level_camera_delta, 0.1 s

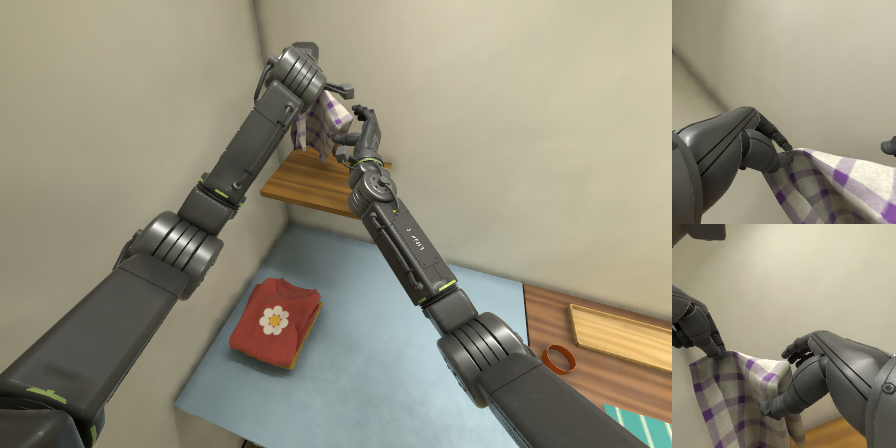R 18 308 594, -61 9 79, 69 -42 58, 64, tips 13 1 104, 17 78 105, 3 78 105, -11 78 102, -23 79 90. L -50 236 638, -2 74 67, 2 67 -74, 0, tips 9 -34 104, 14 -46 104, 5 -37 54, -8 -36 48, -19 -35 43. Base. Camera 810, 0 72 69, 100 0 0

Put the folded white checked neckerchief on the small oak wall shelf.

R494500509500500500501t500500500i500500500m500500500r500501500l500501500 L500500500t504495499i501505498m500500500r500500499l501501500 B500500500
